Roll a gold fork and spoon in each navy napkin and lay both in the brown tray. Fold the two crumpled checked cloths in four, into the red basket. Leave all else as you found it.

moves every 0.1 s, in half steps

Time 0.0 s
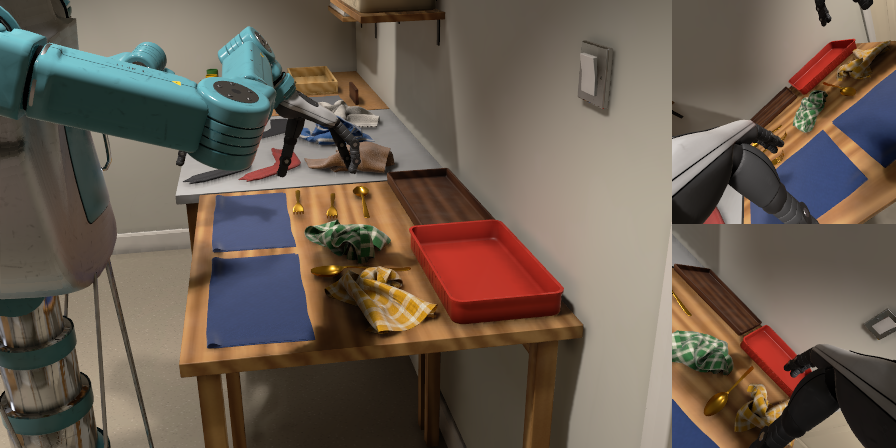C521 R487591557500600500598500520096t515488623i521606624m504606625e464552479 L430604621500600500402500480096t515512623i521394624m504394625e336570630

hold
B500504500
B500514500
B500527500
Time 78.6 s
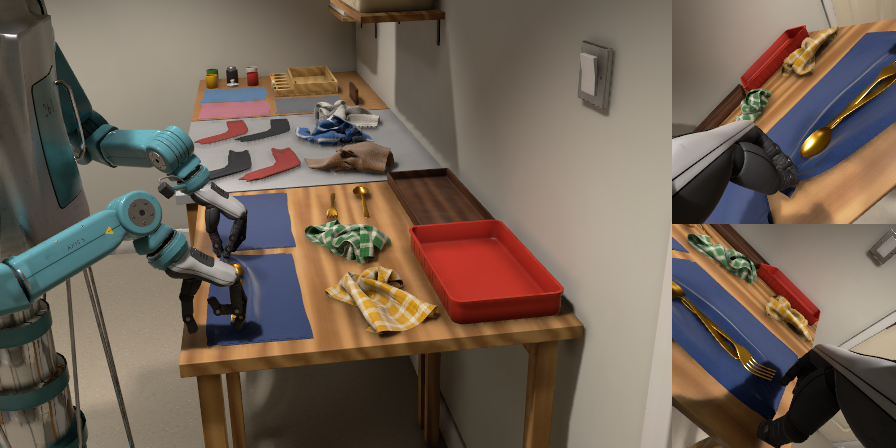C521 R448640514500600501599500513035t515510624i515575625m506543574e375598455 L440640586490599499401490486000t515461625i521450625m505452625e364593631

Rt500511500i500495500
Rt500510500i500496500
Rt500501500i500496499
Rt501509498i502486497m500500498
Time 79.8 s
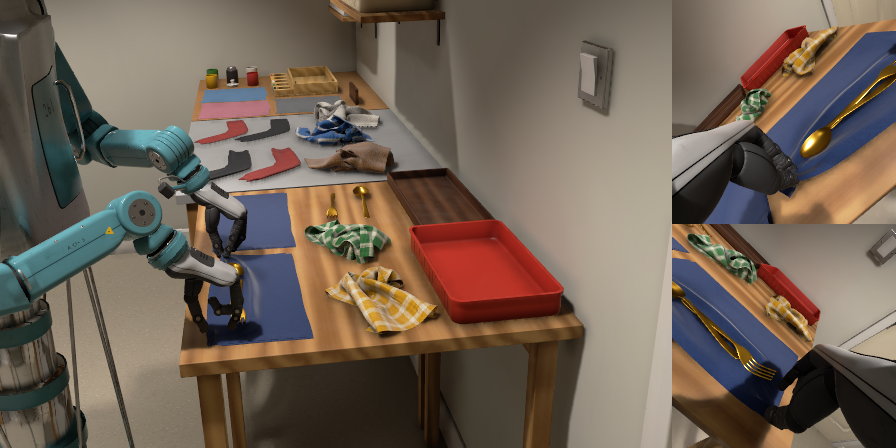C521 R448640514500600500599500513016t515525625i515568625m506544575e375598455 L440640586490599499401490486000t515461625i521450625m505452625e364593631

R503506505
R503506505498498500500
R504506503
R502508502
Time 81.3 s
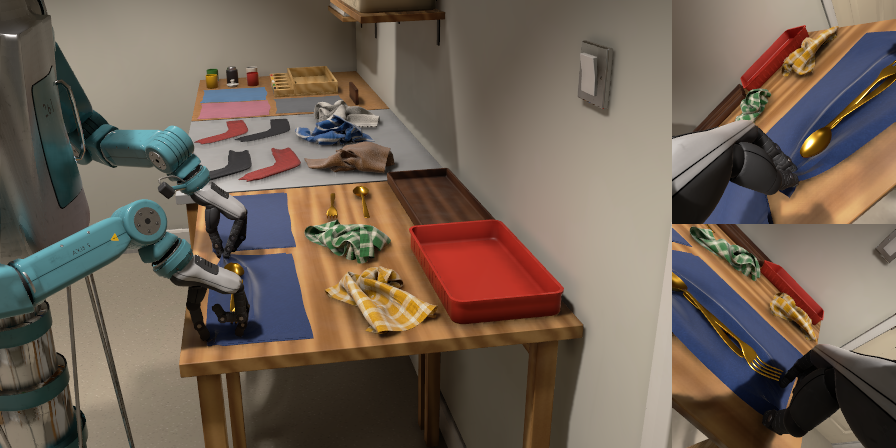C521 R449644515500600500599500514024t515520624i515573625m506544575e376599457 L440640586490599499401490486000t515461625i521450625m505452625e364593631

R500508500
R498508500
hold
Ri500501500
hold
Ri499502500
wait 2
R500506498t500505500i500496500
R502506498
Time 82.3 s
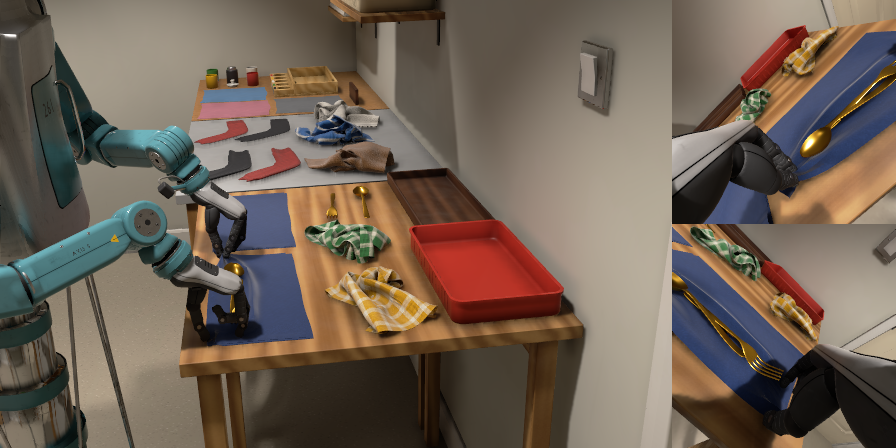C521 R449644515500600500599500514024t515520624i515573625m506544575e376599457 L440640586490599499401490486000t515461625i521450625m505452625e364593631

R504508499
R504508499t500506500i500495500
R504506499i500495500
R506506499i500495500
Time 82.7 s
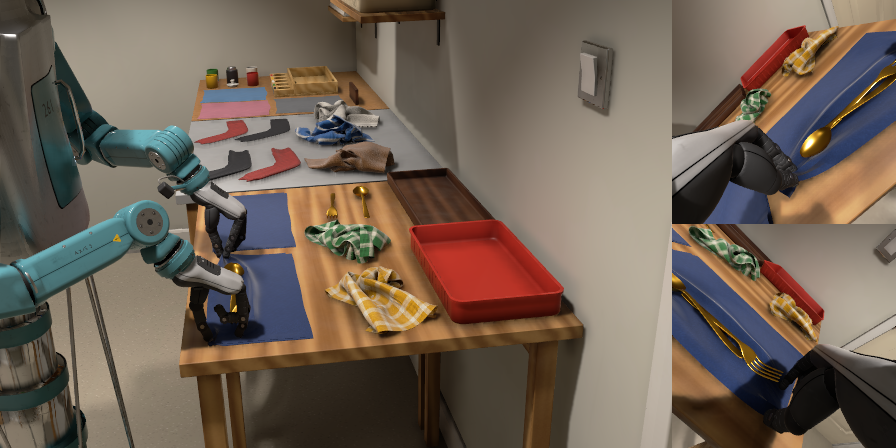C521 R450644515500600500599500514019t515523625i515569625m506544574e376599457 L440640586490599499401490486000t515461625i521450625m505452625e364593631

Rt500506500i500495500
R504508499t500506500i500495500
R504508499t500507500i500494500
R506508499t501509499i501494500
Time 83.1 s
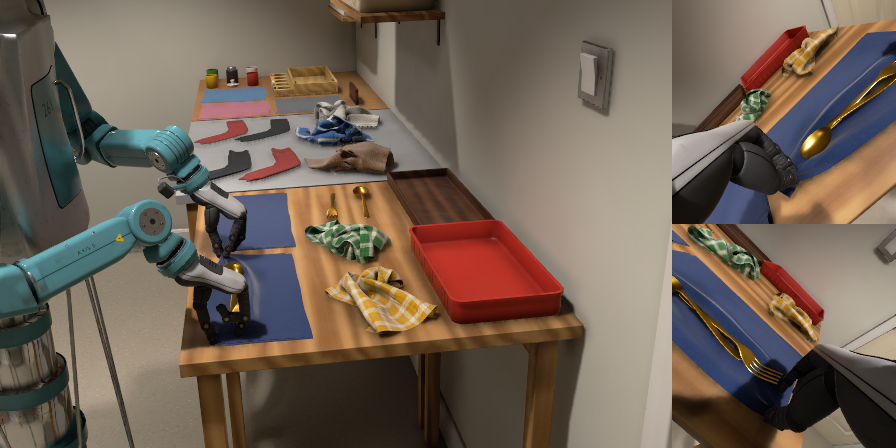C521 R450644515500600500599500514015t514524626i515564626m506544574e377599457 L440640586490599499401490486000t515461625i521450625m505452625e364593631

Rt501510499i501494500
R504506499t501510499i501494500
Rt500509499i500494500
Rt500506500i501494500
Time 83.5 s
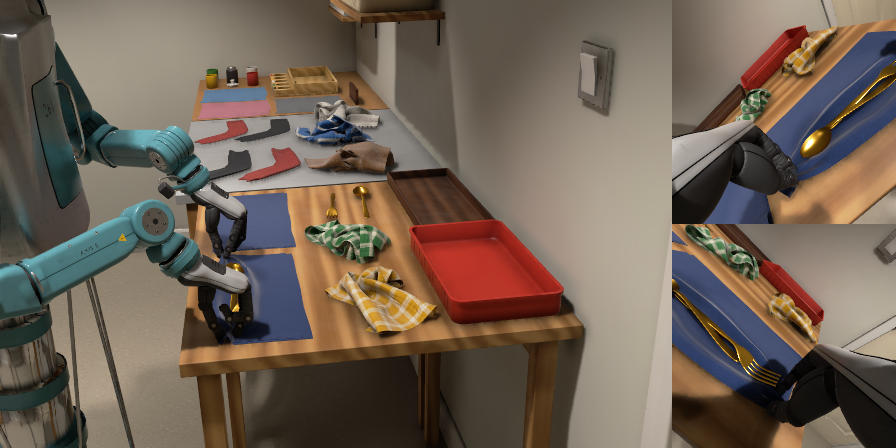C521 R452644515500600500599500514003t515533625i516558626m506544575e378599458 L440641586490599499401489486000t515461625i521450625m505452625e364593631

R496508499t500505500i501493500
Rt500505500i501493499
Rt500506500i501492498
Rt500506499i501493498
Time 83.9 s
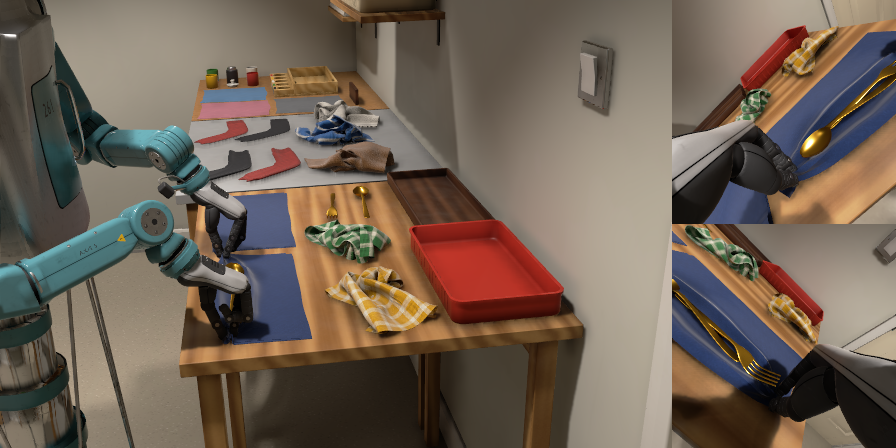C521 R451644515501600500599499514000t515537625i516553626m506544575e377599458 L440640586490599499401490486000t515461625i521450625m505452625e364593631

Rt500507498i501492498m500500499
Rt501514495i502484494m500500497
Rt502521491i504477490
Rt502522491i504476490m500500497
Rm500500497
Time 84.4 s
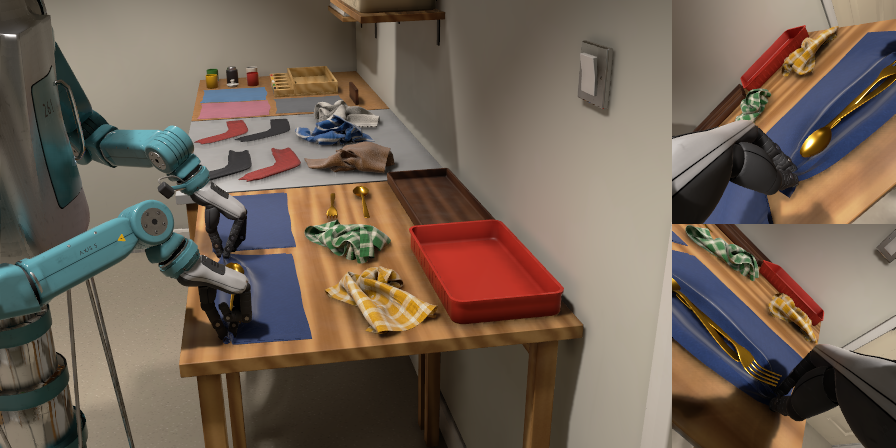C521 R451644515500600500599500514000t515538625i516553626m506544572e377599458 L440640586490599499401490486000t515461625i521450625m505452625e364593631

R500500500500500502500i504477490m500500497
R498500500499500504500m500500497
R498498498499502506500m500500497
R498492498498502508500m500500497
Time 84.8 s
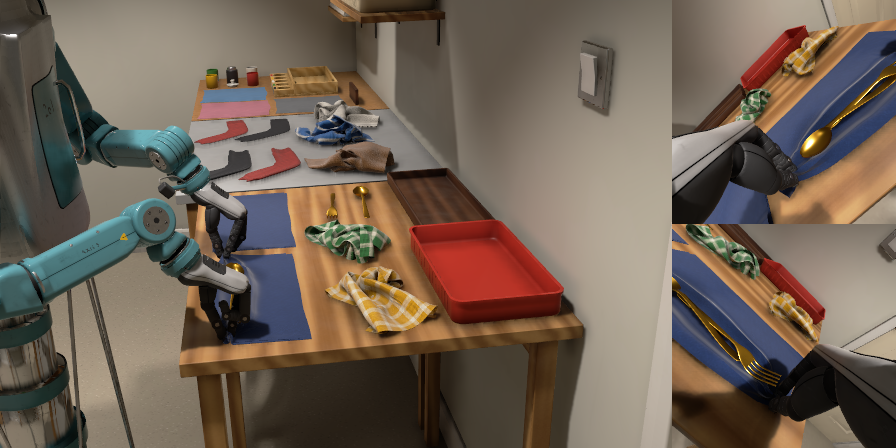C521 R451644515498600499599502514000t515537625i517552626m506544568e378599458 L440640586490599499401489486000t515461625i521450625m505452625e364593631

R500488498498500508500m500500497
R501488496500500508500m500500497
R499490496500500508500m500500497
R498490498499500506500m500501498
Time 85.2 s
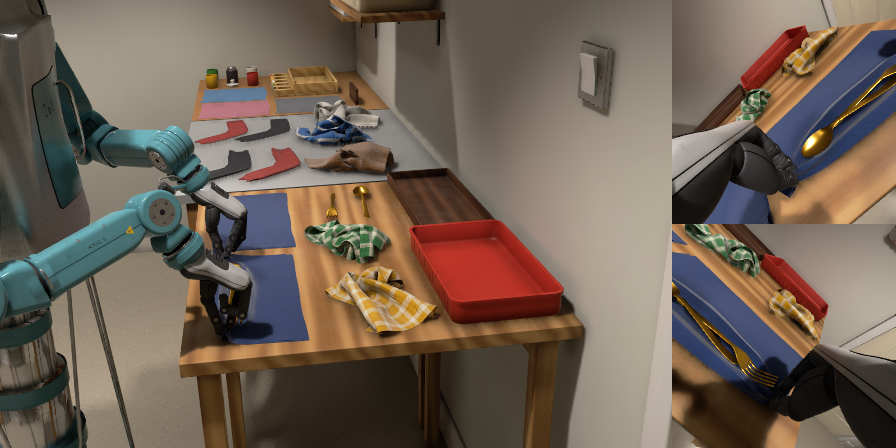C521 R451642515492600499599509514000t515537625i517552626m506544564e380599458 L440640586490599499401490486000t515461625i521450625m505452625e364593631

R500490498499500504500
Rm500501499 L500500502
R500500500500500502500
hold
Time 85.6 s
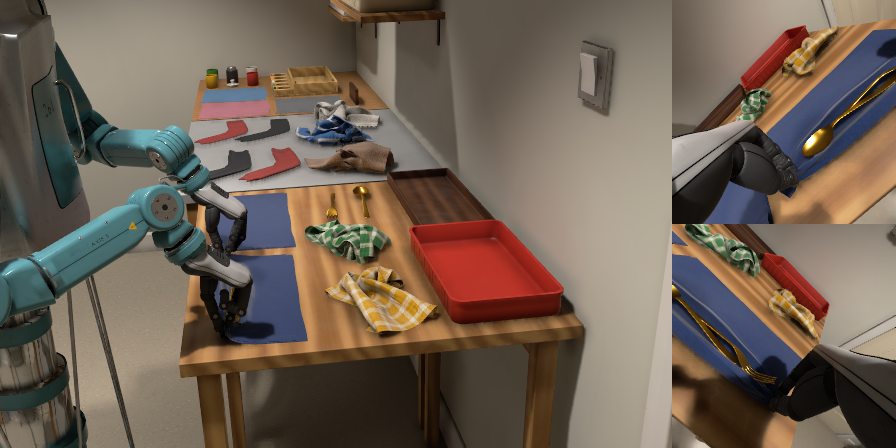C521 R451640514489599499599511514000t515537625i517552626m506545563e381599459 L440640586490599499401490486000t515461625i521450625m505452625e364593631

R500500500 L500500500
hold
R502498498499500504500 L502498500499498504500
R507494497498500510500 L506494501498498510500
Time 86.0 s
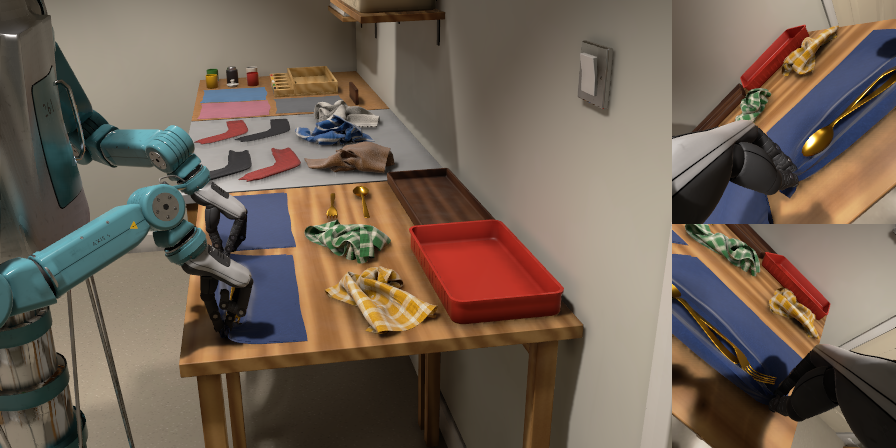C521 R451640514488599499598512514000t515537625i517552626m506545563e382600459 L440640586489599499402488486000t515461625i521450625m505452625e365593631

R511492498497500516500 L509492504497500516500
R513490499496500518500 L511490504496502518500
R511490498496500518500 L511490504498500518500
R510490500496500518500 L510490502498500518500
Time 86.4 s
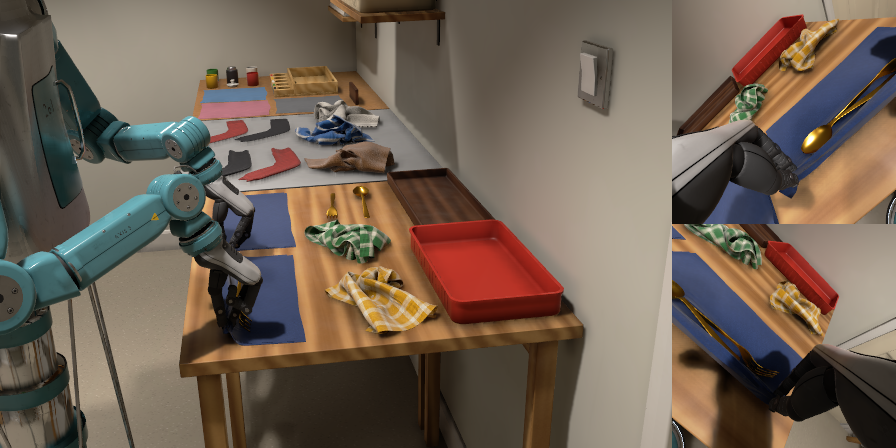C521 R452638514476597496596524513000t515537625i517552626m506545563e389600462 L442638587477597497404476486000t515461625i521450626m505452625e371592630

R510492500498500518500 L510492502496500518500
R515494499498500518500 L513496505496500518500
R516498499497500516500 L515498505499500516500
R516500499497500516500 L516498503499500516500
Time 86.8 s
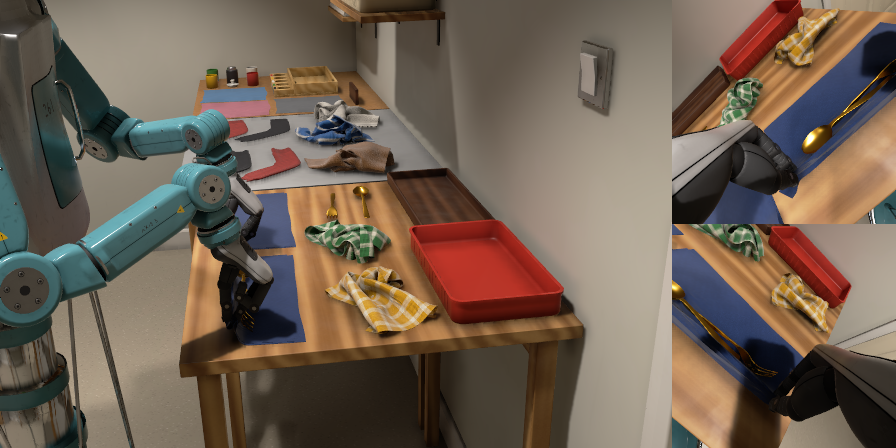C521 R455637514464593495592536513000t515537625i517552626m506545563e396599466 L444637587464593495408464487000t515461625i521450626m505452625e378591628

R515500499496500518500 L515500505498500518500
R516500499497500516500 L515500505498500518500
R516500501499500516500 L515500505499500516500
R516500499499500516500t502523491e539486508 L516500503497500516500
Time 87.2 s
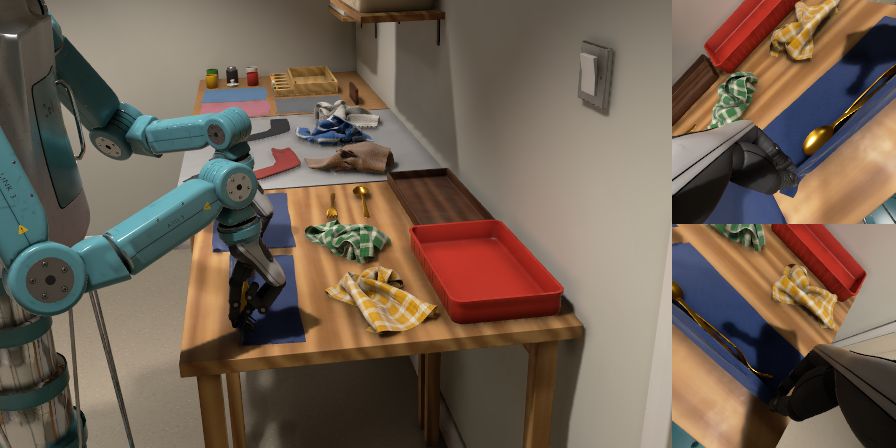C521 R457637514452588493587548512000t515537625i517551626m506545563e403597470 L447637588452588493413452488000t515461625i521450626m505452625e386589625

R513500499498500512500e535488501 L511500504498500512500
R507500497
R502500498500500502500
L500500502
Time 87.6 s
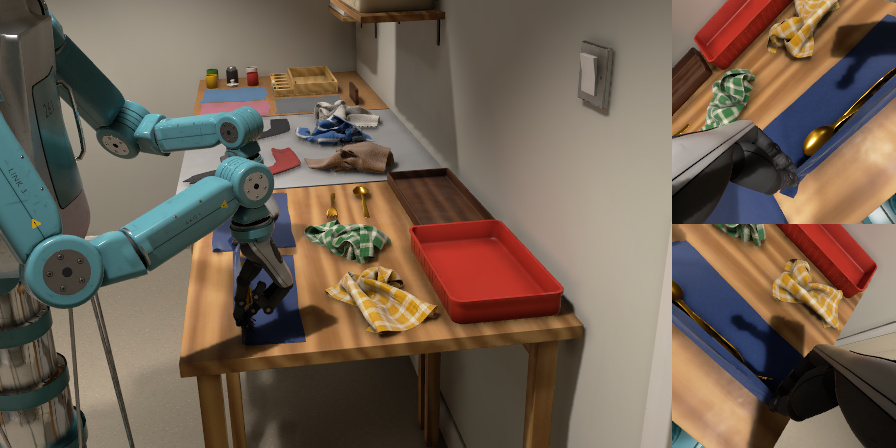C521 R459636515447585493584553512000t515537625i517551626m506545563e408596471 L448636588448585492416447488000t515461625i521450626m505452625e389588624

hold
R502502498500500502500 L504502503501500504500
R508504500498500508500e518490500 L509502504500500508500
R512504500498500510500e529486500 L513504505500500510500
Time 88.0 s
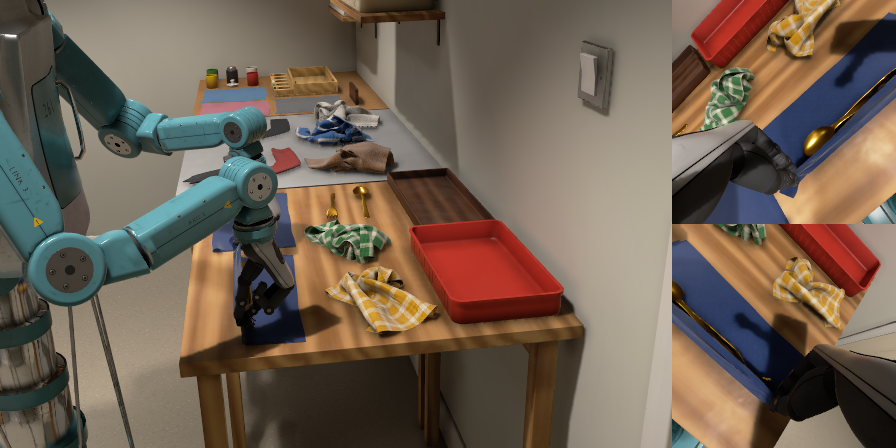C521 R459637515445583492582556512000t515537625i517551626m506545563e410595471 L449636588445583492418445488000t515461625i521450626m505452625e391587623

R515504499498500512500e530484502 L514506503500500510500
R513504499498500512500e530484504 L514504503500500510500
R514504501498500512500e532484505 L514504503500500512500
R514506501498500512500e529484506 L514504503500500512500
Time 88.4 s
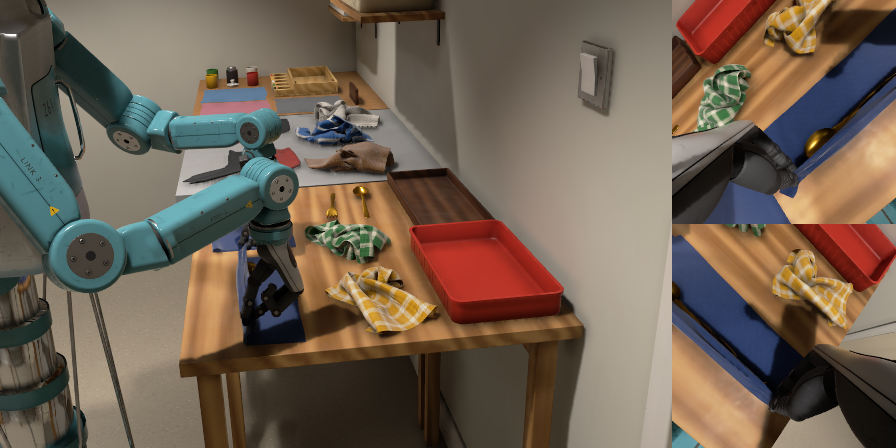C521 R462637515438578491577563511000t515537625i517551626m506545563e417592472 L452637588438578492423438489000t515461625i521450626m505452625e396585620

R512508500498502512500e527484506 L516504503500500512500
R512508500498502510500e525484505 L514506503498500510500
R510508500498500508500e524486505 L512508502498500508500e524484495
R510508500498500508500e522486504 L510508502498500508500e525480497
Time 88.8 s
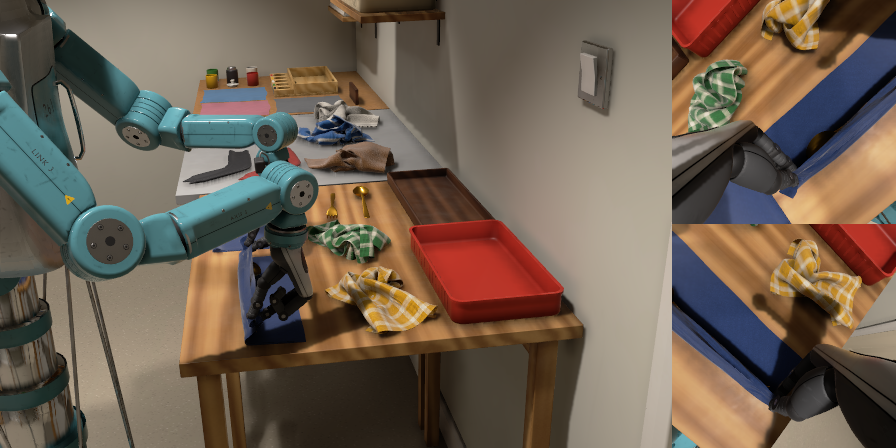C521 R464638515432572490572569510000t515537625i517551626m506545563e422588474 L454638589432573491428431490000t515461625i521450626m505452625e402582617

R510510500498500508500e522484504 L510508502500500510500e526480493
R510510500498500508500e521484506 L512510502500500508500e525482487
R510510500498500508500e521484508 L512510502498500508500
R510512500498500508500e520484510 L512508502498500508500
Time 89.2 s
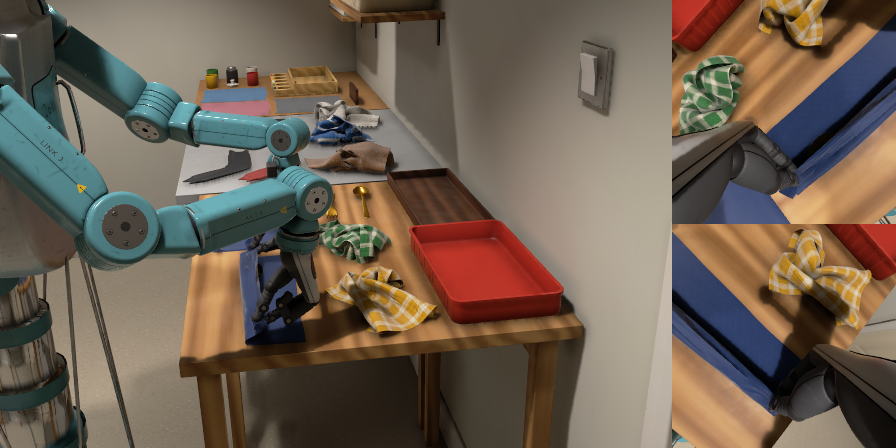C521 R466640516427568489567574509000t515537625i517551626m506545563e427585475 L456640589427568490433427490000t515461625i521450626m505452625e407578614

R510512500498500508500e520482510 L512508502498500508500
R508508500499500506500 L508508502499500506500
hold
hold
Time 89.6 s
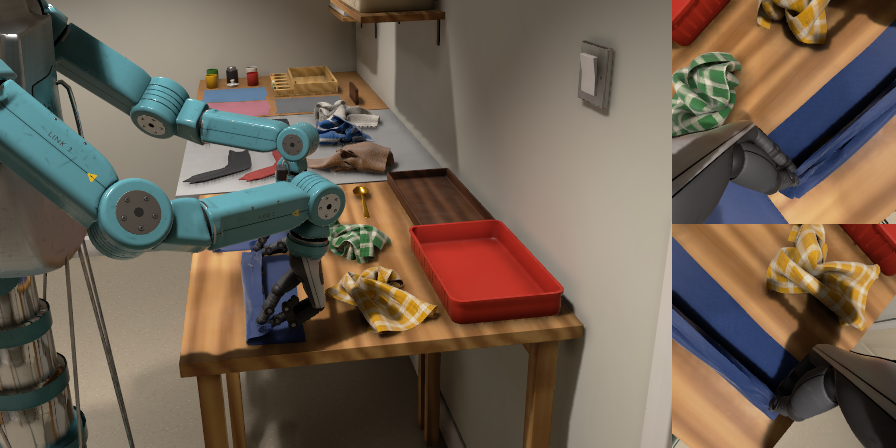C521 R468641516424564489564577508000t515537625i517551626m506545563e430582477 L458641589424564489436423491000t515461625i521450626m505452625e411575611

L500500502502500500500
hold
hold
hold
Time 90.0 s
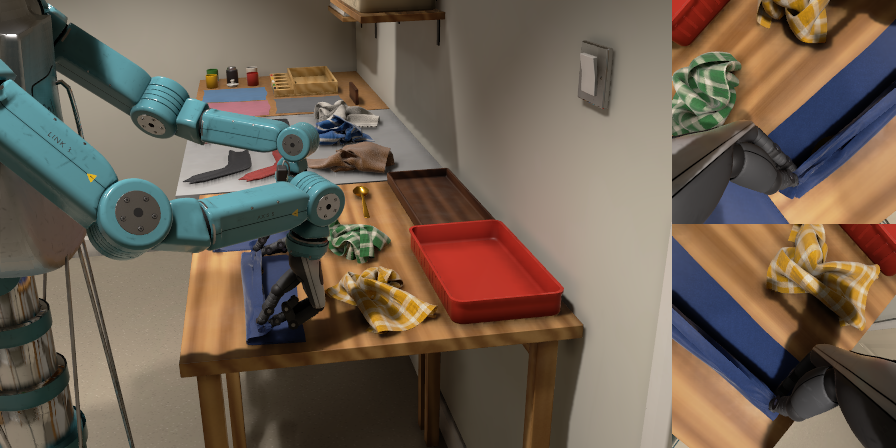C521 R468641516424564489564576508000t515537625i517551626m506545563e430582477 L458641589424564490436423490000t515461625i521450626m505452625e411575611

hold
hold
R500502500t502522491 L500500498t504466484i497522489
Rt501515494i502486494m500499503e505496495 Lt503475489i498514494m499504497
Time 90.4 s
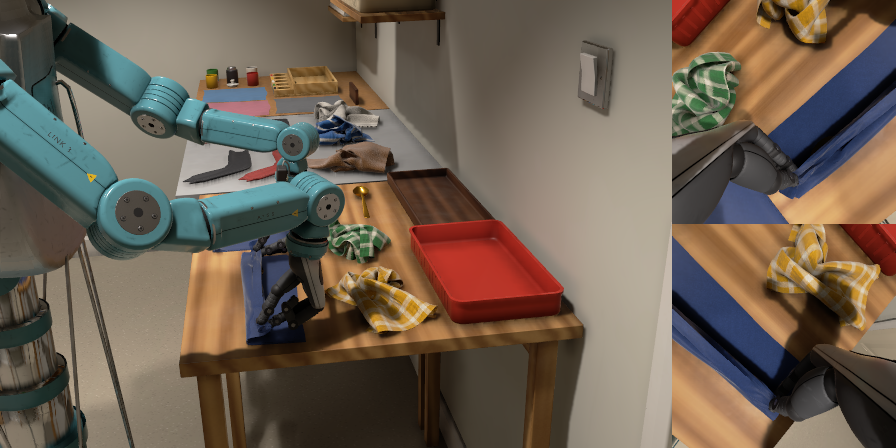C521 R468641516424564489564576508000t515537625i517551626m506545563e430582477 L458641589424564490436423490000t515461625i521450626m505452625e411575610

R500502500t500501498i499506500m500498507 L502500498t501494496i499499498m499493499
R500502500t500491500i498513500m500499507 Lt500507499i500488500m499486501
Rt500489500i498516500m500499508 L500500500t502510500i503487501m500486501
Rt500489500i499513499m500499504 Lt502512501i503487500m500489501
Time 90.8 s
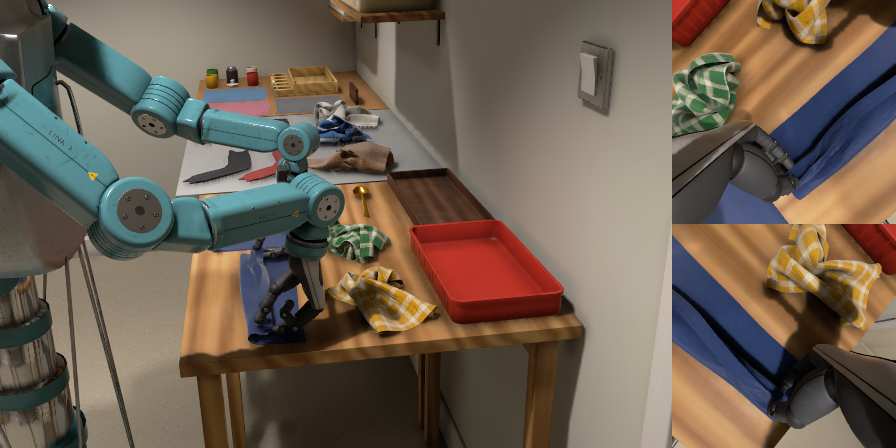C521 R468642516424564489564576508009t515530625i515564626m506543571e431582477 L458641589424564490436423490012t515467624i521439626m504439625e411575610

Rt500495500i500506500m500499503 Lt501506501i501494500m500496500
Rt500499500i500502500m500501502 Li500499499m500497500
Rm500501502 Lt500499500m500497501
Ri499502501 Lm500496501
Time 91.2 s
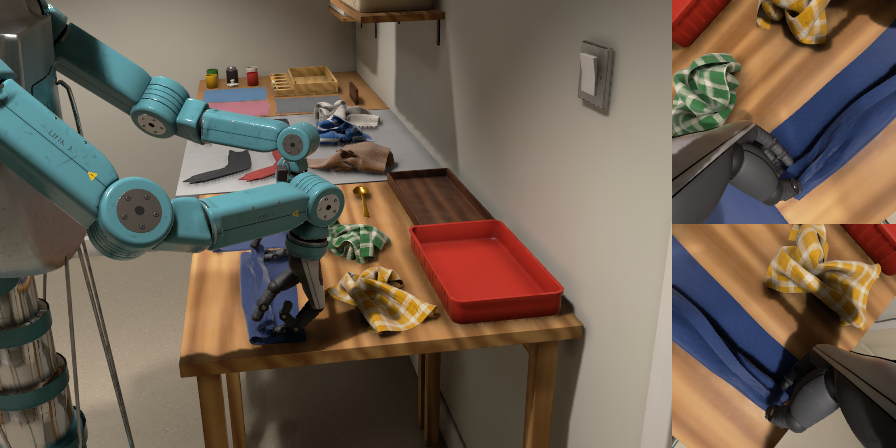C521 R468642516424565489564576508013t515527624i515565625m506544574e431582477 L458641589424564490436424490017t515470625i521436625m504438624e411575610

Li500501500
Lm500495502
R502500500 L502500500
R508496502i500503500 L508496502498500500500
R515490505502500498500 L514492503498500498500
R519488506503500496500i500501500 L518490504499500496500
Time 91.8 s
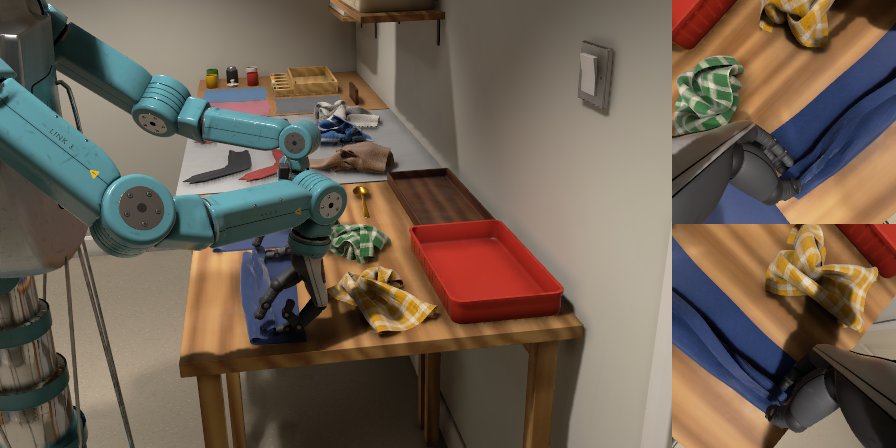C521 R469641516424565489564576508013t515527624i515567626m506544575e432581477 L459640589424565490436424491019t515470625i521437625m504436626e412574610

R517488506501500496500i500499500e511486498 L518488504499500496500
R514484503502500492500e509490488 L516486501500500492500m500502499
R512482502502500488500e502496478 L512484502500500488500
R506480501503500484500 L505482503503500484500
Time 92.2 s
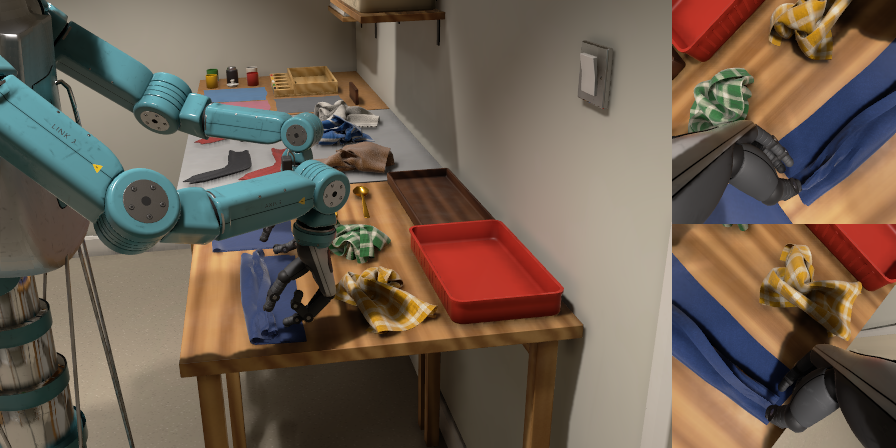C521 R473637517429569490569572510013t515527624i515567626m506544575e433579475 L463637590429569489431428491019t515470625i521437625m504435626e412573612

R502478500504500482500 L502478502504500480500m500501500
R502476500502500480500 L500476502502500480500m500501500
R502476500502500480500 L500476502502500480500
R502476500502500480500 L502478502502500480500
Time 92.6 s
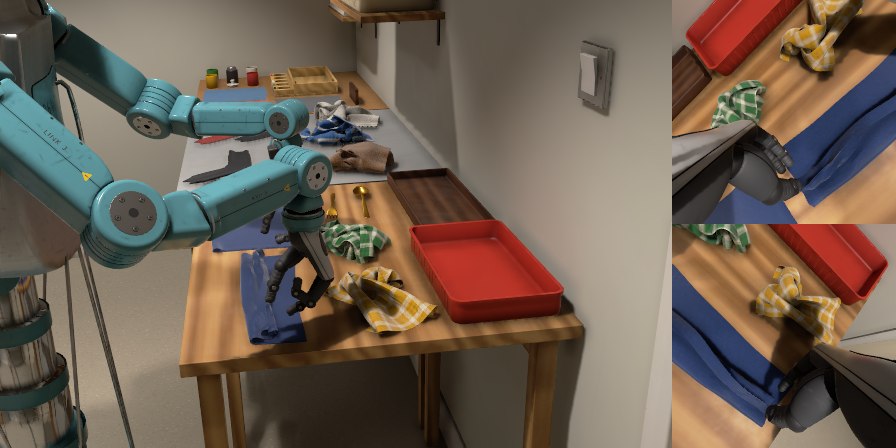C521 R474633518440579492579561511013t515527624i515567626m506544575e430581469 L464633590440580491421439489018t515470625i521437625m504436625e406578619

R502480500504500480500 L502480502502500482500
R502488500502500488500 L502486502502500488500
L500496500
hold
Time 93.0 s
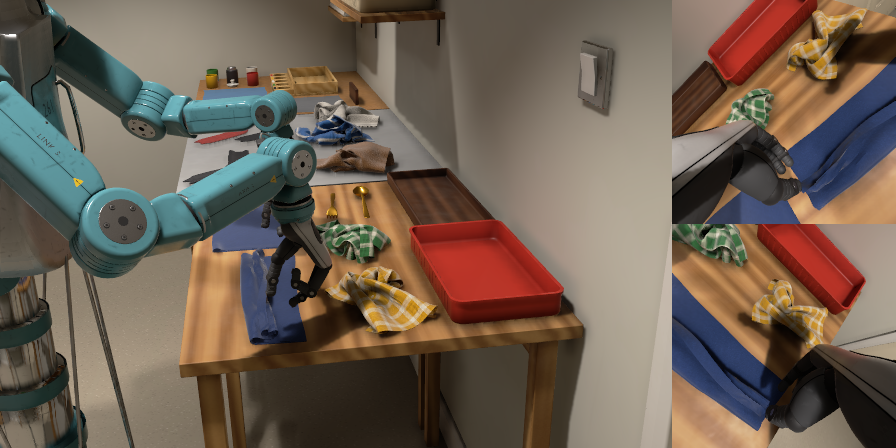C521 R474630518447585493584553512013t515527624i515567626m506544575e429582466 L464630591448585493416447488018t515470625i521437625m504437625e403579622

R500500500
hold
Rt500496501i500506501m500500504
Rt500484502i500516502m499502519
Rt500472501i502527501m498523542
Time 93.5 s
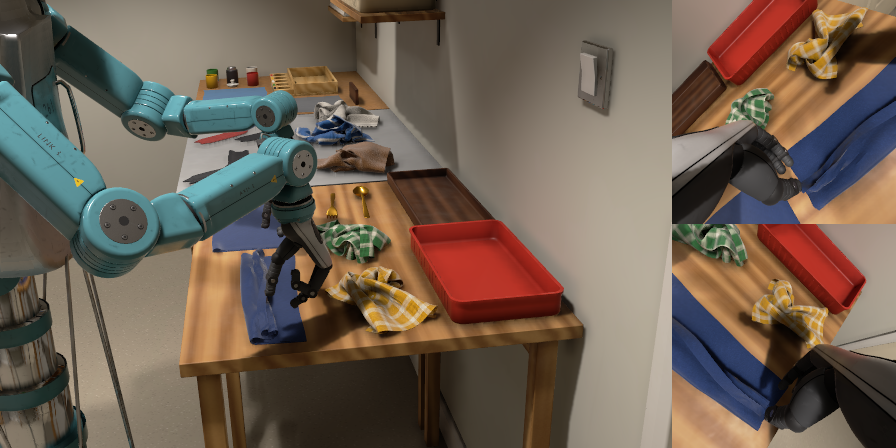C521 R474630518447585493584553512020t515523625i515573627m506543580e429582466 L464630591447585492416447488018t515470625i521437625m504437625e403579622

Rt500468498i503532498m497554545
Rt500474496i504521497m498553531
Rt500485497i504513497m500539510
Rm501520501
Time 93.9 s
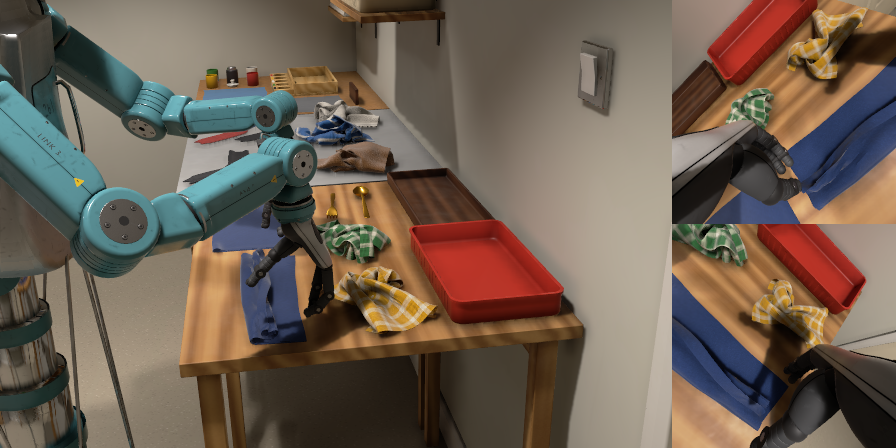C521 R474630518447585493584553512093t515490623i519601626m503596626e429582466 L464630591447585492416447488018t515470625i521437625m504437625e403579622

hold
Ri501504499m500506500
hold
R500500502500500498500t500502501i501498501m500498500 L498500500t500503500i500497500m500497500
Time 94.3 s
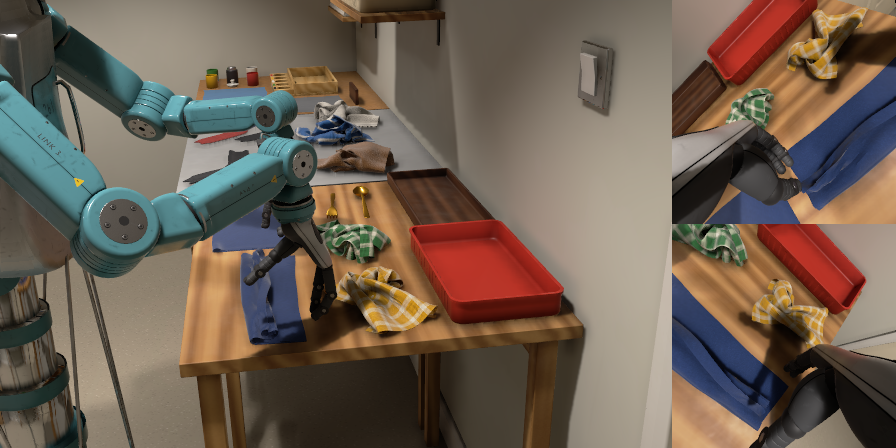C521 R474630518447585493584553512096t515488623i521605624m504606626e429582466 L464630591447585492416447488018t515470625i521437625m504437625e403579622

R493498507502500492500t500508502i500491501m500492500 L493500493499500494500t500508500i500492500m500492500
R486498509503500486500t500511501i500486501m500488500 L489498485499500485500t500514500i500486500m500486500
R482498510506500483500t500513501i500488500m500489500 L485496483499500484500t500516500i500484500m500484500
R481498512506500483500i500490500m500489500 L483498482499500484500
